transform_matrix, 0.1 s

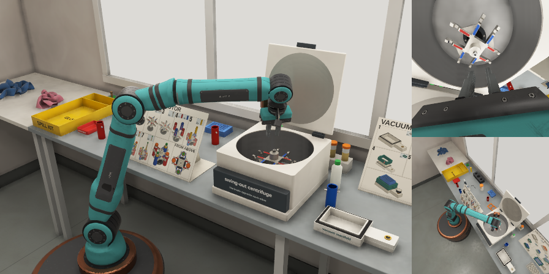R 602 -484 1056, 20 28 -94, -83 56 -1, 24. Base. Camera -587 -1414 1773, 60 67 -44, 73 -68 -3
matrix: -0.527 -0.825 0.203 0.602 -0.777 0.565 0.277 -0.484 -0.343 -0.012 -0.939 1.056; gripper: 0.024
base: 0.000 0.000 0.000

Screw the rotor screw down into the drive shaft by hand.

matrix: -0.145 -0.989 0.031 0.603 -0.965 0.149 0.216 -0.486 -0.218 0.001 -0.976 1.054
